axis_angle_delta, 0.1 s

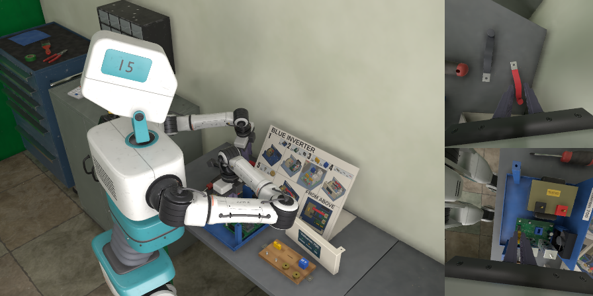R 343 -65 103, 0 0 -100, 98 18 0, 8. L 632 234 64, 26 18 -95, 78 54 31, 29. Base. Camera -339 -1123 1285, 43 69 -58, 84 -55 -4

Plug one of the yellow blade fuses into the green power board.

right position: 0.0 0.0 -2.2; rotation: 0.80 -0.59 0.14 0.3; gripper: 0.0
left position: 0.0 0.0 0.0
base: 0.0 0.0 0.0
